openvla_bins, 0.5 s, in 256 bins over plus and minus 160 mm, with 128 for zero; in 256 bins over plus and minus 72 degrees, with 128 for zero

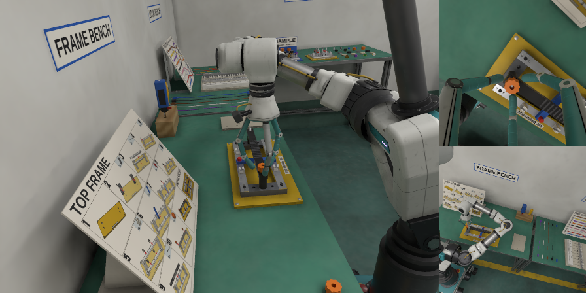R 115 54 804, 7 88 46, -15 -45 88, 39, tips 0 -26 200, 22 13 200, -23 13 200. Base. Camera 510, -7 -89 -46

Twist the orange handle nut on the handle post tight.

128 128 127 121 36 80 56 128 128 128 128 128 128 128 128 128 128 128 128
